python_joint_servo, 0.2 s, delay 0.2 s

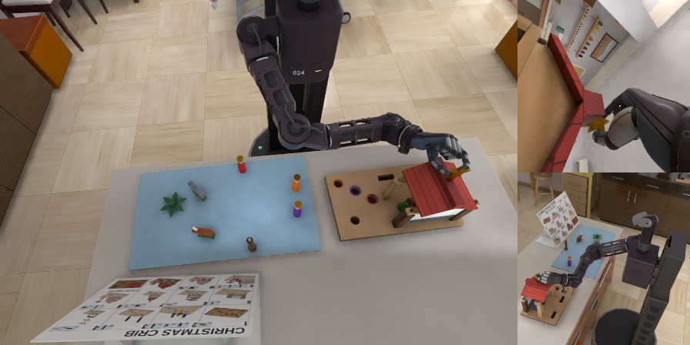R joints 69 -11 -91 82 -45 -62 41, 531 280 982, 100 3 1, -3 81 59, 13, tips 11 24 104, 12 62 106, 6 38 53, -9 36 48, -18 32 46. Torso joints 542. Base. Camera 831 -161 1597, -48 -3 -87, 7 99 -7
arm.servo_j([1.199, -0.199, -1.588, 1.428, -0.793, -1.090, 0.720])
arm.gripper.move(0.013)
arm.move_thumb(0.011, 0.024, 0.104)
arm.move_index(0.012, 0.062, 0.106)
arm.move_middle(0.006, 0.038, 0.053)
arm.move_ring(-0.009, 0.036, 0.048)
arm.move_little(-0.018, 0.032, 0.046)
torso.move(0.542)
base.move(0.000, 0.000, 0.000)

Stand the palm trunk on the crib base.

arm.gripper.move(0.020)
arm.move_thumb(0.012, 0.018, 0.105)
arm.move_index(0.013, 0.063, 0.105)
arm.move_middle(0.006, 0.037, 0.062)
arm.move_ring(-0.009, 0.034, 0.053)
arm.move_little(-0.018, 0.032, 0.049)
